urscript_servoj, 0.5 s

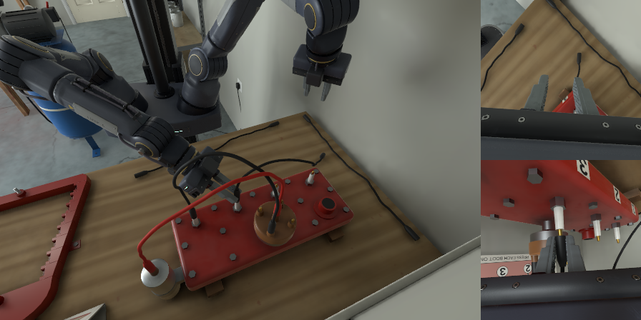R joints -16 64 32 74 -45 15 -4, 574 245 140, 37 72 -59, -89 45 0, 14. L joints 40 17 32 72 -44 103 -47, 384 476 279, -28 20 -94, 58 82 0, 34. Torso joints 501. Base. Camera 884 230 628, -65 7 -76, 11 99 -1
servoj([-0.2788, 1.1105, 0.5539, 1.2985, -0.7846, 0.2629, -0.0737]) # right
rq_move(223) # right
servoj([0.7049, 0.3016, 0.5605, 1.2568, -0.7606, 1.8027, -0.8271]) # left
rq_move(176) # left
set_torso([0.501])
set_base([0.000, 0.000, 0.0000])

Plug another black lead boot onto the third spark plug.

servoj([-0.2793, 1.1476, 0.5229, 1.3009, -0.7938, 0.2198, -0.0726]) # right
rq_move(255) # right
servoj([0.7025, 0.3080, 0.5599, 1.2501, -0.7637, 1.8053, -0.8276]) # left
set_base([0.000, 0.000, 0.0003])
